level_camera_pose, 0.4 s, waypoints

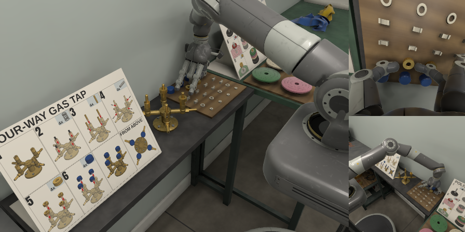R 96 707 1170, -3 100 -6, -49 -7 -87, 36, tips 0 -30 158, 30 122 159, 0 29 160, -30 125 157. Base. Camera 727, 0 61 79, 100 0 0
R524677542497600494451493413036t500500500i500500500m500500500r500500500 B500500500

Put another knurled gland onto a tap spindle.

R528677547497600494451493413035t500500501i500504496m500499499r500501499
